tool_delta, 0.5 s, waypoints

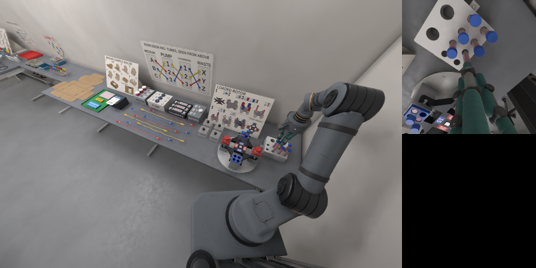R 480 664 454, 0 100 0, 84 0 -55, 19. Base. Camera 1632, 0 79 61, 100 0 0

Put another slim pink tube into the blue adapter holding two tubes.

R492446422500500500494
